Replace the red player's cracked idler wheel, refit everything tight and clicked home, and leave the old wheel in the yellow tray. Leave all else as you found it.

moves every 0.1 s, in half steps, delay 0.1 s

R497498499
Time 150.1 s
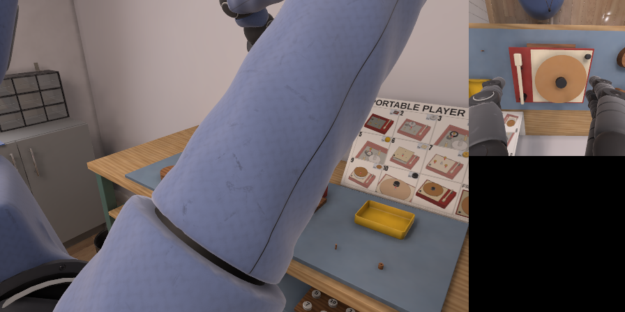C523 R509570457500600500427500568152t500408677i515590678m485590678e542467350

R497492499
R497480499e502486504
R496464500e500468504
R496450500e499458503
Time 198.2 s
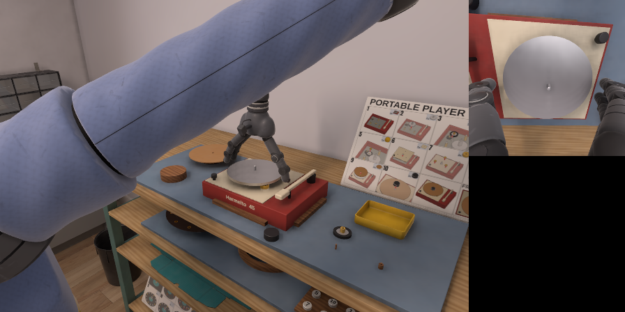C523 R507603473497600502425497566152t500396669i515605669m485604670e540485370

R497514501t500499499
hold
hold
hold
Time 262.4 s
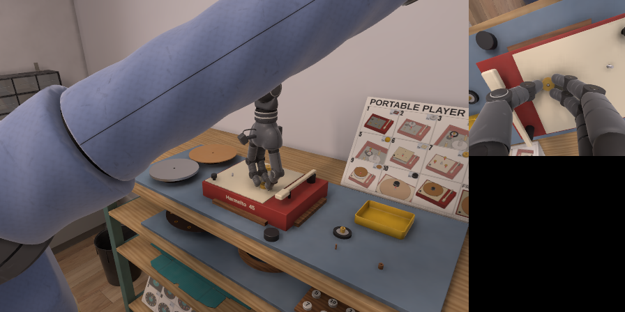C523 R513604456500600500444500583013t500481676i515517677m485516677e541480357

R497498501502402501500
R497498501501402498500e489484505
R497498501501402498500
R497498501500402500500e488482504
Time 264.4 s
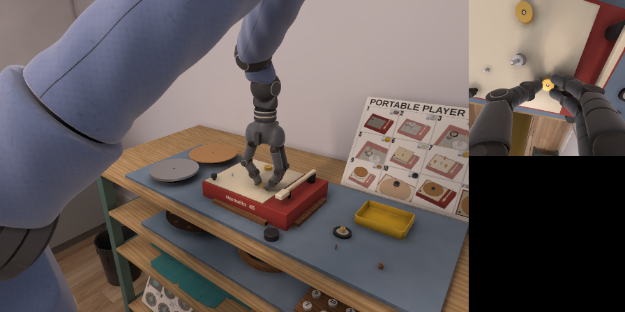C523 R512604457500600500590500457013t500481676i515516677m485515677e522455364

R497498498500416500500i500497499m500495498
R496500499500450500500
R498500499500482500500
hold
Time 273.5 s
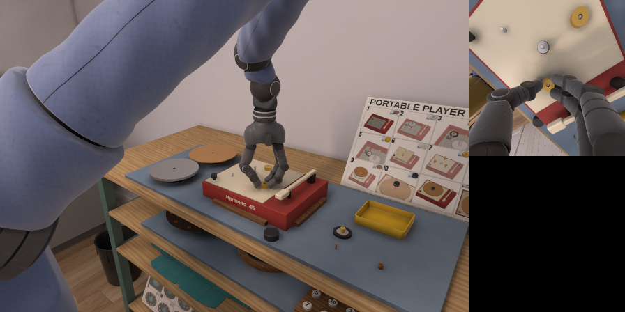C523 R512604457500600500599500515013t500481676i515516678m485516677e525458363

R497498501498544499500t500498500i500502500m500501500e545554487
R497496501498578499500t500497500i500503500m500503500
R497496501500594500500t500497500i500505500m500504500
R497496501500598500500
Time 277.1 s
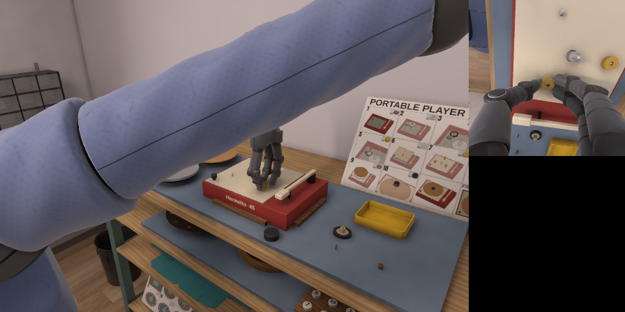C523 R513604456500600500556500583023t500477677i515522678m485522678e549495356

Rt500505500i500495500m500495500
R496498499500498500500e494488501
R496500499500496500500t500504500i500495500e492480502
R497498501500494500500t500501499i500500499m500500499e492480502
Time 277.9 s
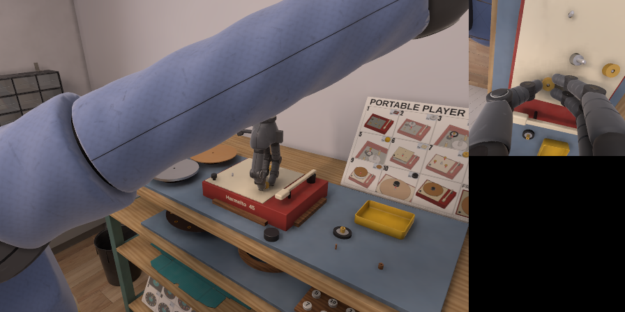C523 R512604456500600500542500591015t500481676i515518678m485518677e546490357

R500498500500408500500
R500498500500402500500i500494498e494486498
R499498502500402500500
R499498502500402500500t500507498e493484500
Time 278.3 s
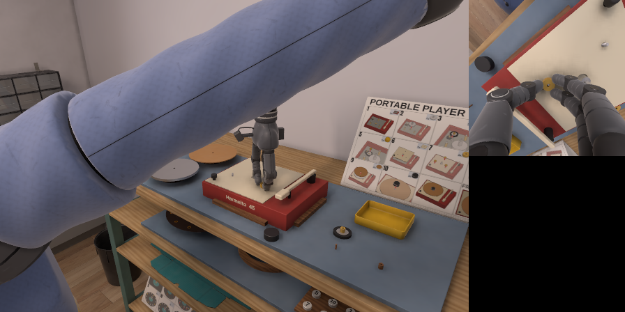C523 R513604456500600500475500597014t500482676i515518678m485517677e545487356

R499498502502402501500
R499498502502404501500e493486500
R499498502501408498500e500498500
R497498501501410498500
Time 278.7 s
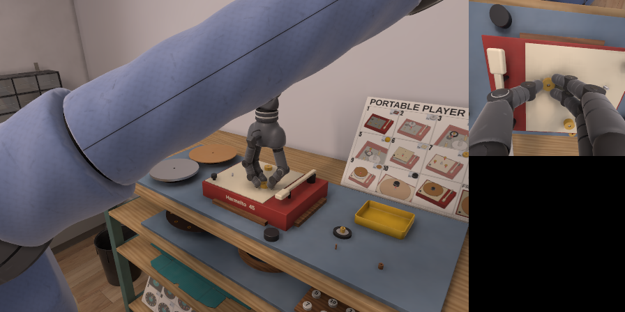C523 R513604456500600500417500556013t500482676i515518677m485517678e543483357

R497498501500410500500
R496498502500406500500e493488503
R496498502500404500500
R496498499500400500500e491484503
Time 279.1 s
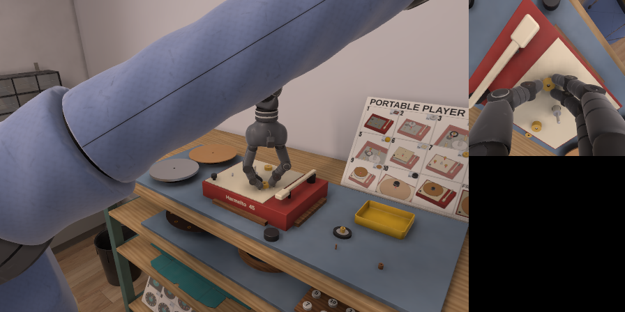C523 R513604457500600500400500491013t500482676i515518677m485517678e542482357

R496498499502402501500
R496498499502402501500e491484503
R496498499501402498500
R496498499501402498500e488482507
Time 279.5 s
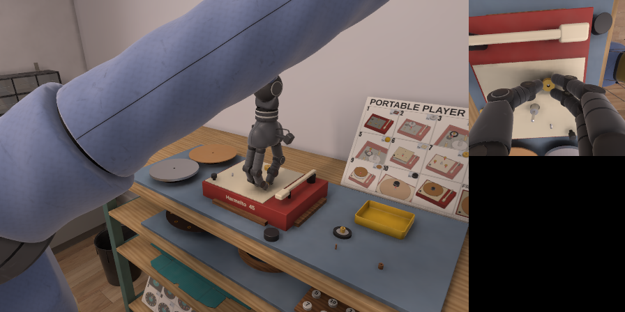C523 R513604457499600500432500426013t500482676i515517677m485517678e540477358

R496500499500402500500i500496499m500495498
R496500499500402500500e487482505
R497498498500402500500
R495498497500402500500e487482505
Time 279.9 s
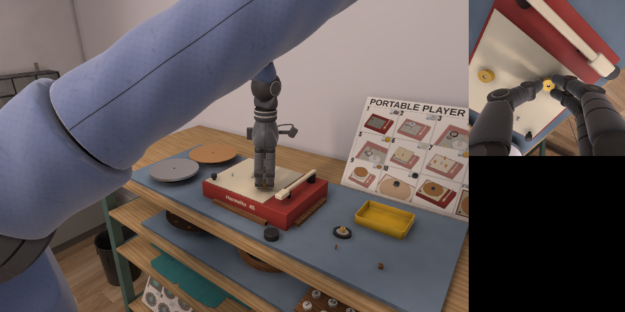C523 R513604457500600500499500400013t500482676i515517677m485517677e537473359

R497500498500402500500
R497500498502402501500e487480505
R497500498502402501500
R498500496501402498500
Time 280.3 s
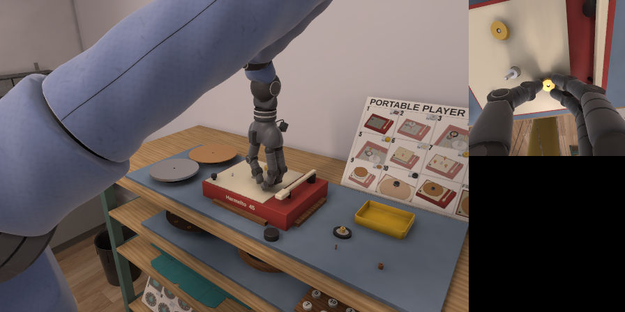C523 R512604457499600500566500425013t500481676i515517677m485517677e533468360

R498500496501402498500e484482506
R498500496500402500500
R498500496500402500500e482480509
R499500497500424500500
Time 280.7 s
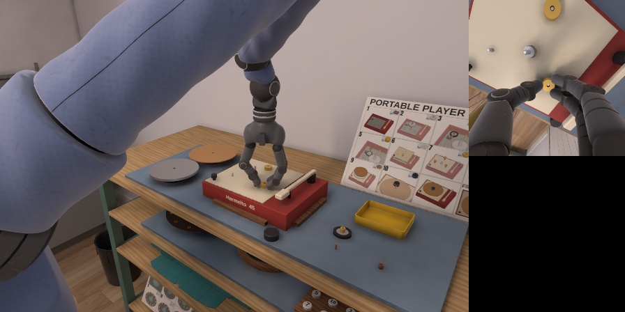C523 R512604457500600500599500489013t500481676i515517677m485517677e529463361

R498498499500462500500
R498500499
hold
hold
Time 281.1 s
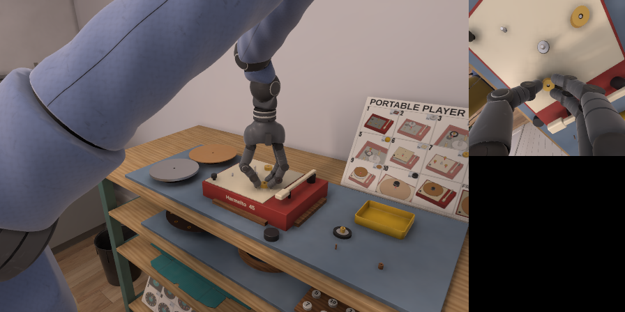C523 R512604457500600500599501515013t500481676i515517677m485517677e527460362

R497498501500500500500
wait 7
R498498499500502500500t500505498i500498500m500496499e511512498
R498498499501512498500t500502500i500499500m500499500e518522495
R500498500501544498500t500499500i500501500m500501500
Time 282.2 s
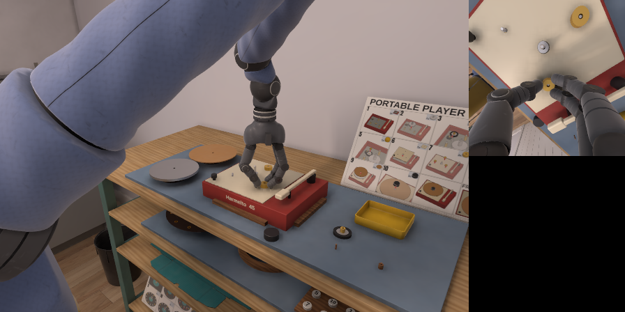C523 R512604457499600500599501515013t500481676i515517677m485517677e527461362

R499496502498578499500t500498500i500502500m500502500
R499498502498594499500t500497500i500504500m500504500
R497498501500598500500m500503500e519526496
R497498501500598500500
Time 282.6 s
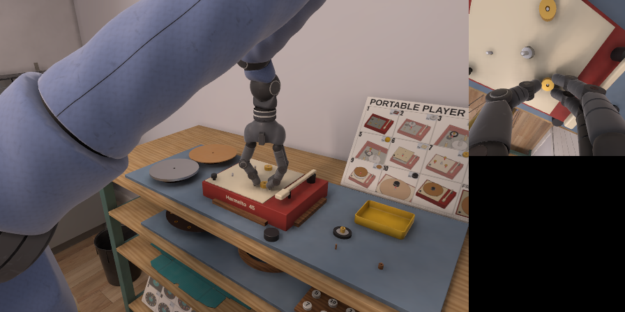C523 R512604457500600500594500467018t500478677i515519678m485519677e532466361

R497496501500596500500
R499498502498596499500e518528498
R499496502498596499500t500499499i500501500m500501500
R497496501498596499500e517524497
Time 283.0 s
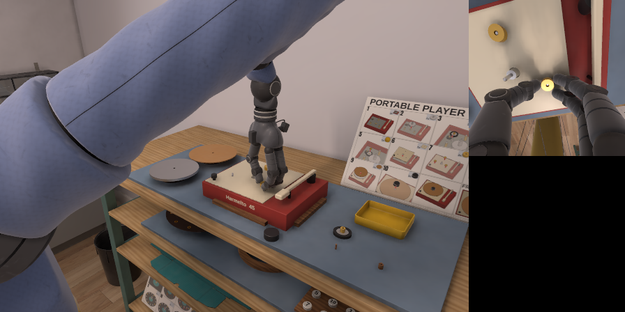C523 R513604457500600500548500412021t500477677i515521678m485521678e535471359

R498498499500598500500t500499500
R500498500500598500500i500501500e515524496
R500498500500598500500
R498498499498596499500e514522497
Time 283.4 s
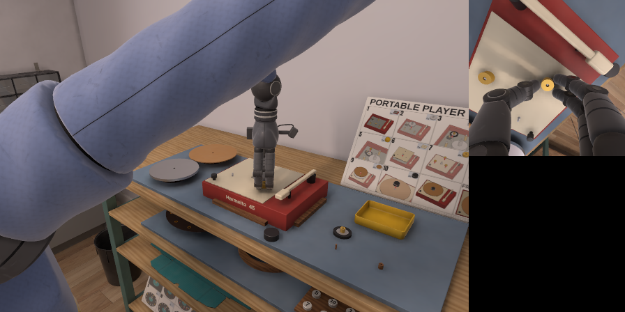C523 R513604457500600500477500403023t500476676i515522678m485522678e539476358

R498498499498596499500
R497496501500596500500e514522497
R498498499500598500500
R498498496500598500500e512522496
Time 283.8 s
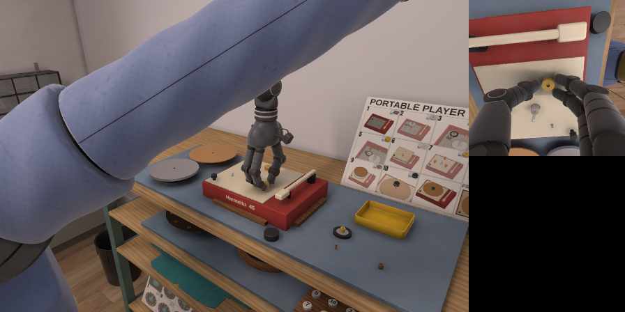C523 R513604457500600500419500442024t500476677i515522678m485522678e541480357

R498498499498596499500
R498496499498596499500
R497498498500598500500e512522496
R497498498500596500500
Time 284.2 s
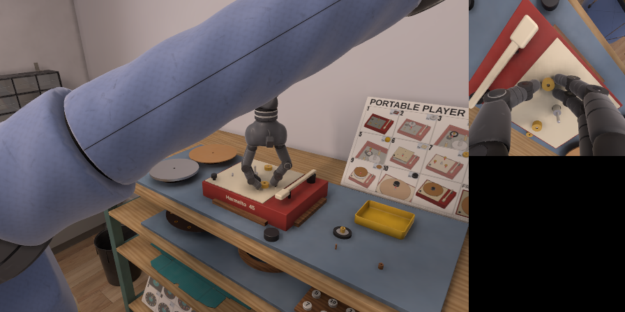C523 R513604457500600500401500511024t500476677i515522678m485522678e544484357

R496496499500596500500e508518498
R496498499499596502500
R497498498499596502500
R497496498500598500500e508518498
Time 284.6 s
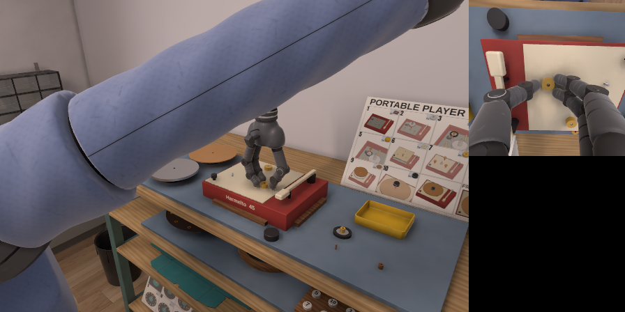C523 R513604456500600500433500574024t500476677i515522678m485522678e545488356

R496498499498598499500
R493498500498596499500
R496498499500596500500e508520498
R497496501500596500500
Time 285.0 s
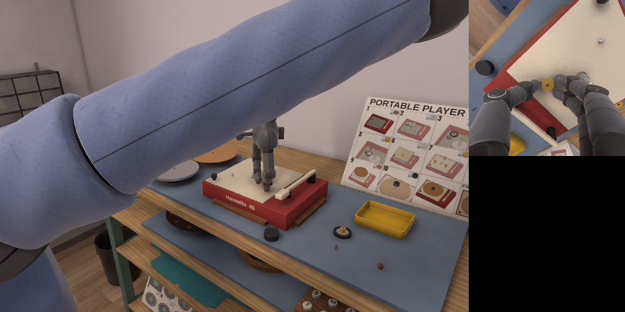C523 R513604456500600500499500600024t500476677i515522678m485522678e547492357

R496496499500588500500e506518502
R496498499500552500500
R497498501500518500500
hold
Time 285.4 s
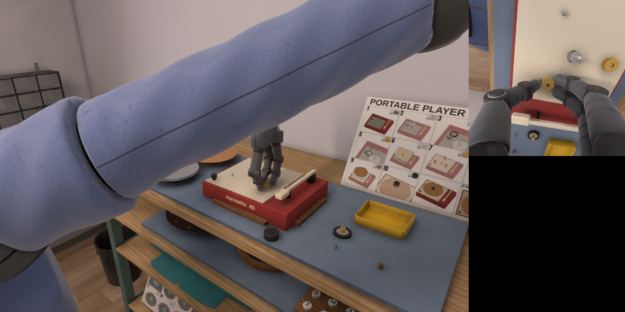C523 R513604456500600500555500584024t500476677i515522678m485522678e548494356

hold
Rt500505500i500496500m500496500e497494501
R496498499500496500500e493482500
R496498499500494500500t500505500e492480502
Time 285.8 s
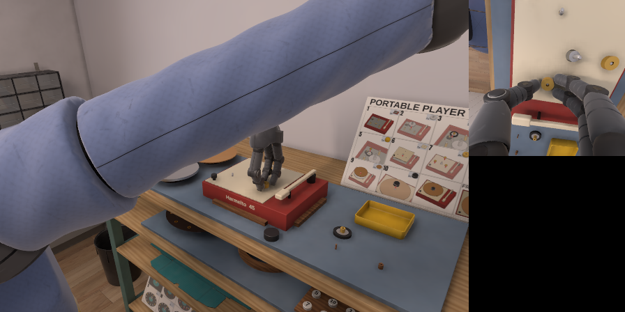C523 R513604456500600500556500583022t500477677i515522678m485521678e548493356

R497500501500492500500t500501499i500501500m500501500e493484500
R498498499501484498500t500504498i500498499m500499499e496492499
R498498499501468498500t500507497i500496499m500497499
R500498500500440500500t500509497i500495498m500495498e497492501
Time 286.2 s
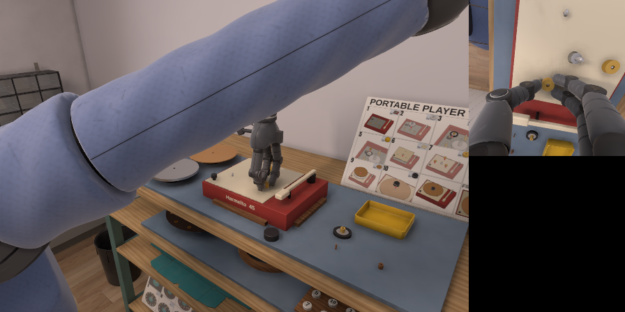C523 R512604456500600500549500587017t500480676i515520678m485519677e546489357

R500498500500416500500i500495498
R500498500500406500500m500496499e494486498
R499498502500402500500
R499496502500402500500i500496499e493486500
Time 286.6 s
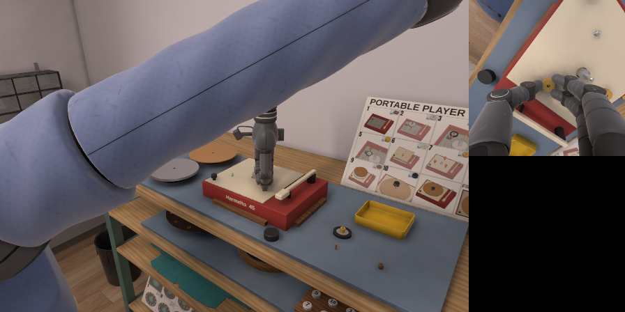C523 R513604456500600500496500600014t500481676i515518677m485517677e545486357

R499496502502406501500
R499498502503410499500
R499498502501410498500
R498498503500406500500
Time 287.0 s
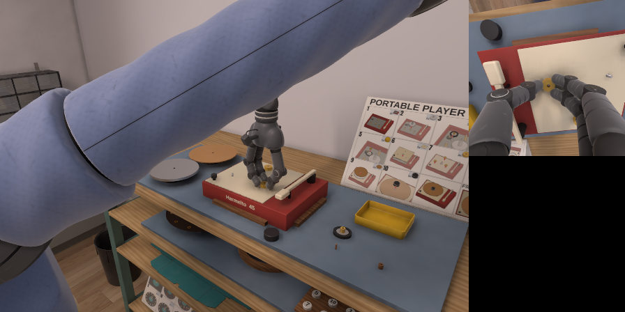C523 R513604456500600500432500573014t500481676i515518677m485518677e543483356

R498498503500404500500
R496498502500402500500e493488503
R496498502500402500500
R494498501500402500500e492482502
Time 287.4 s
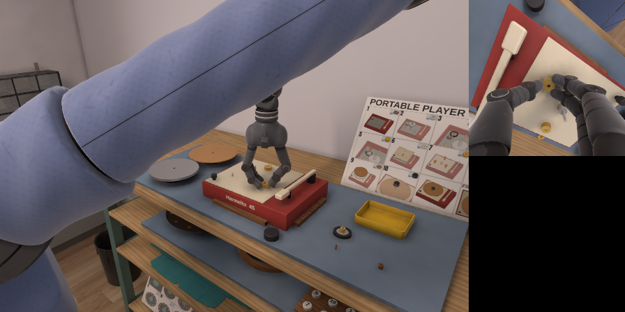C523 R513604457500600500401500511014t500481676i515518677m485518677e542481357

R496498499502402501500
R494498501502402501500e489482502
R496498499501402498500
R496498499501402498500
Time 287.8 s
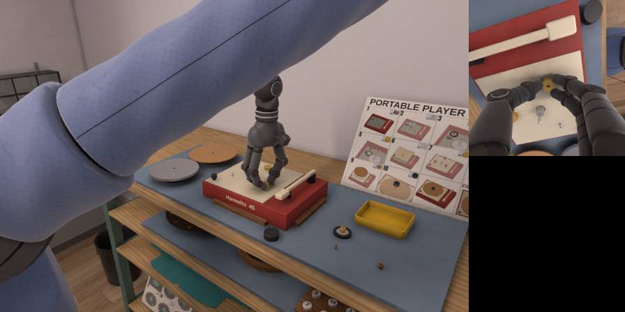C523 R513604457499600500419499441014t500481676i515518677m485518677e539476358

R496498499500402500500e489484505
R494498498500402500500
R494498498500402500500e487480505
R495498497502402501500
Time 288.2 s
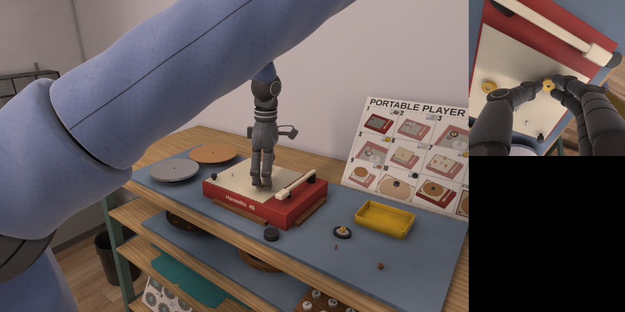C523 R513604457500600500479500402014t500481676i515517677m485518677e536472359

R495498497500402500500e487480505
R497498498500402500500
R497498498500402500500e483480508
R498500496502402501500
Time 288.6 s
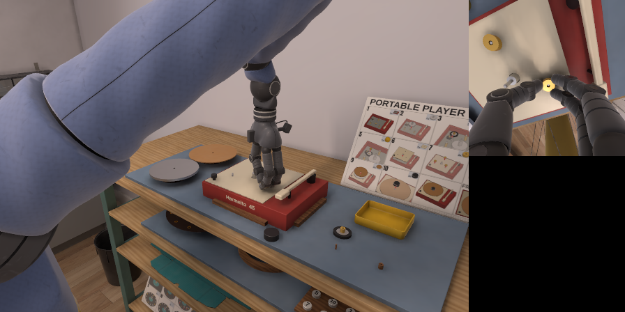C523 R512604457500600500550500413014t500481676i515517677m485517677e532467361

R498498496500402500500e484480506
R498498496500402500500
R498500496501402498500e482478509
R498498496503406499500
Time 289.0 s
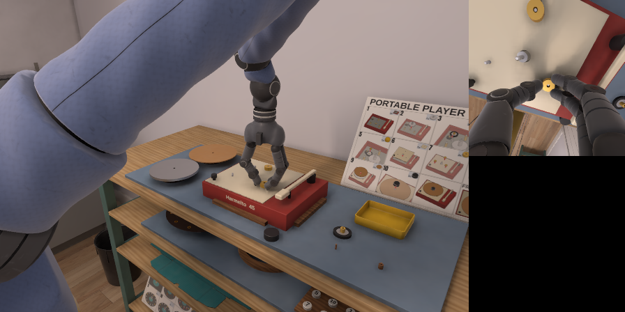C523 R512604457500600500595500469014t500481676i515517677m485517677e528462362

R499498497500440500500
R498500499500476500500
hold
hold
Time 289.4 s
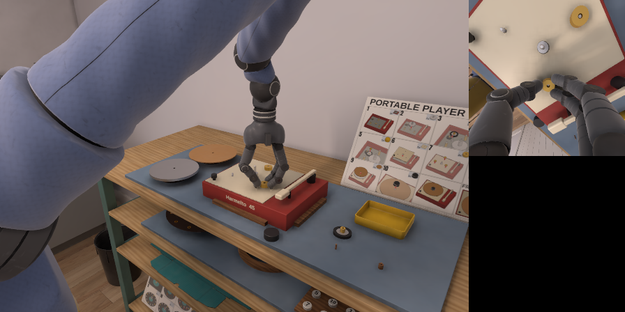C523 R512604457500600500599500515014t500481676i515517677m485517677e526459363

R498498499500504500500t500506498i500498500
R500498500500512500500t500502500i500499500m500499500e521524495
R500496500498544499500t500499500i500501500m500501500e545554487
R500496500498578499500t500498500i500502500m500502500
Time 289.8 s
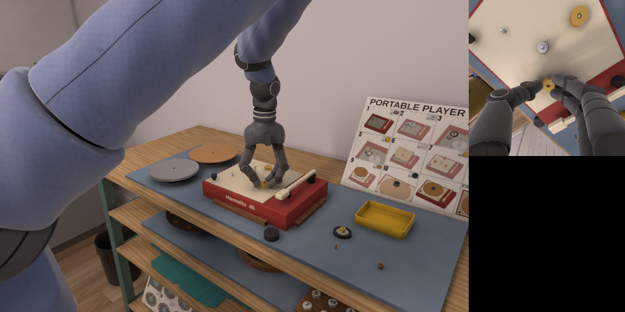C523 R512604457500600500599500512014t500481676i515517677m485518677e527460362

R499498502500594500500t500498500i500503500m500503500
R496496502500596500500t500499499m500502500
R496496502498598499500
R497498501498598499500e516524498
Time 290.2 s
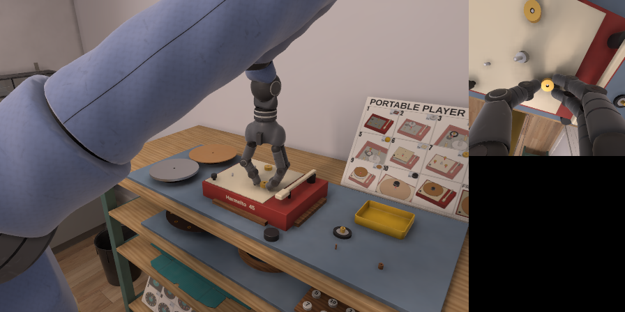C523 R512604457499600500587501450020t500478677i515520677m485520677e534469359

R500498500498596499500t500499500i500501500m500501500
R500498500500596500500i500502500
R500498500500598500500e517524497
R497498501500598500500t500499501m500501501
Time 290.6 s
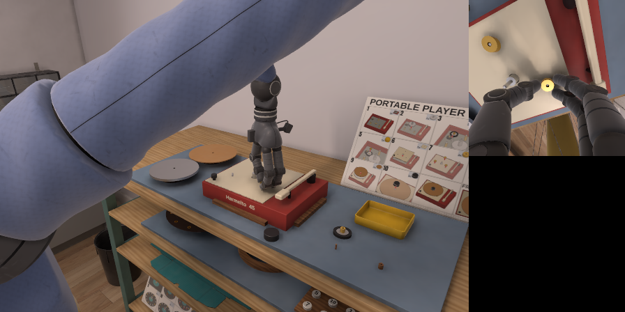C523 R513604457500600500531500405021t500477676i515521677m485521677e538475358

R497496501498596499500
R498498499498596499500e513524499
R500498500500596500500m500501500
R498498499500596500500i500501501e512522496
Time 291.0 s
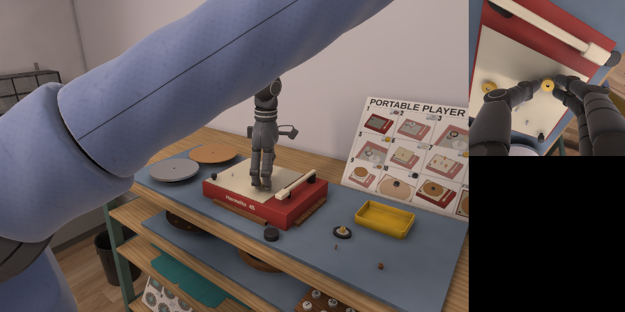C523 R513604457500600500460500408023t500476677i515522677m485522678e541479358

R498498499498598499500
R498496499498598499500
R497496498500596500500e512522496
R498498496500596500500
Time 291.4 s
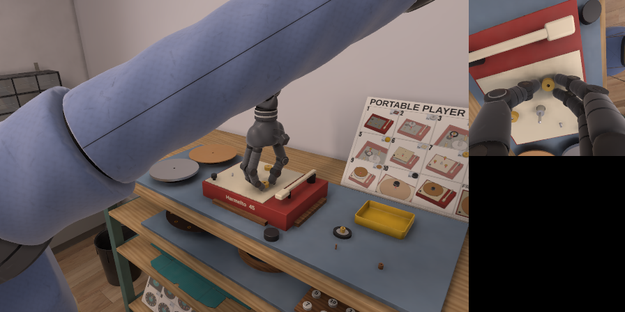C523 R513604457500600500409500458024t500476677i515523678m485523678e543483357

R497498498500596500500e509520497
R497498501500596500500
R497496498498596499500e510520499
R497498498497598501500
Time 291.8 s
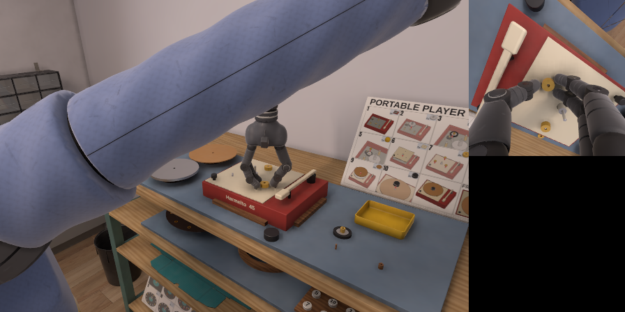C523 R513604457500600501404500528024t500476677i515523678m485523678e545487356

R496496499500596500500e508518498
R497498498500596500500
R494498498500596500500e508518498
R496498499500598500500
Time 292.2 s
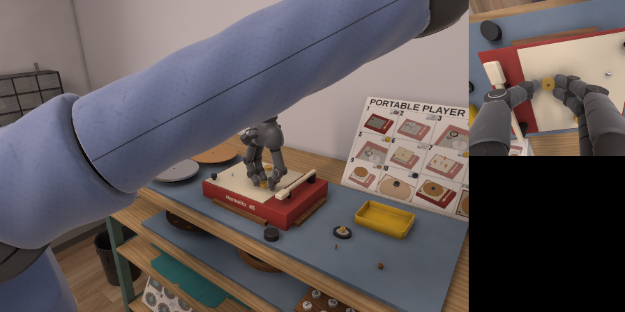C523 R513604456500600500447500585024t500476677i515523678m485523678e547490356

R497496501500598500500e507518500
R496498499500596500500
R496498499500596500500e506518502
R496498499498588499500
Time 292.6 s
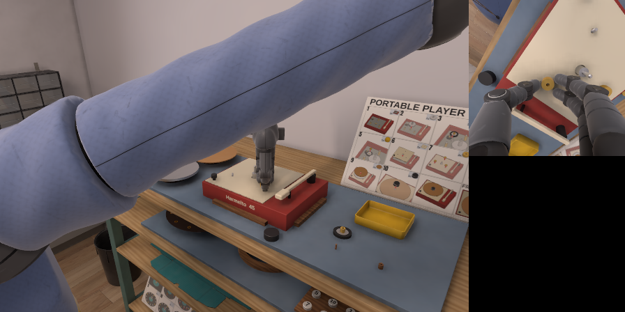C523 R513604456500600500517500599024t500476677i515523678m485523678e548494356

R497496501500554500500
hold
hold
R496498499t500502500i500498500m500499500
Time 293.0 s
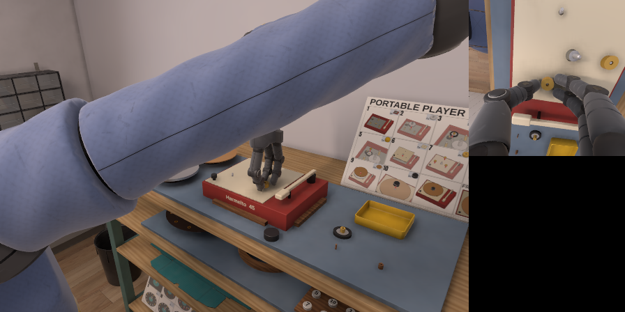C523 R513604456500600500556500583024t500476677i515523678m485523678e549496356

Rt500506500i500494500m500495500e496492502
R497498501500498500500e493484503
R497498501500496500500i500495500m500495500e494488501
R497498501500492500500t500503498i500499499m500499499
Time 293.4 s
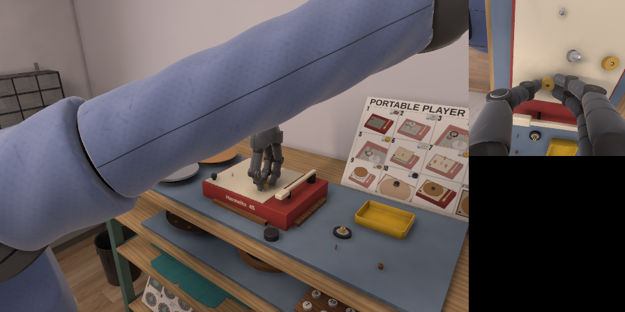C523 R513604456500600500555500583018t500479677i515519679m485519678e548493356

R497500501500482500500t500506497i500497498m500498499
R498498499500468500500t500508496i500495497m500497498
R500498500500442500500
R500496500500416500500t500509497i500494498m500496498e496490499
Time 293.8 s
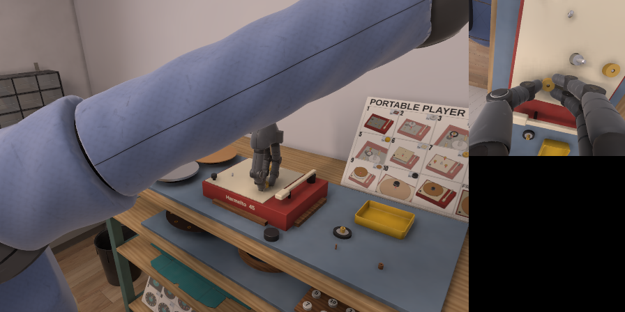C523 R512604456500600500543500590015t500481676i515518678m485518677e548492356

R500496500501404498500m500496499
R500496500501404498500e494486498
R499496502500404500500
R499496502500404500500e494486501
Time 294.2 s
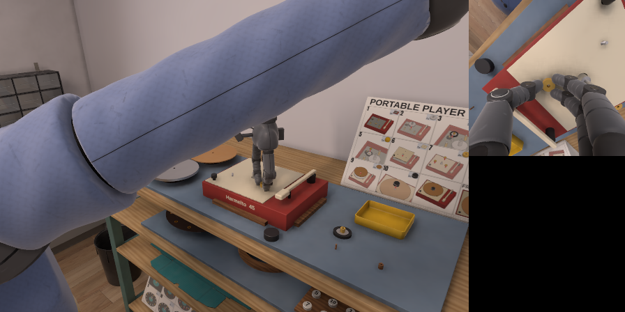C523 R513604456500600500479500598014t500481676i515518677m485517677e546489356

R499496502502404501500
R499496502502404501500e493484500
R499498502500402500500
R496498502501402498500
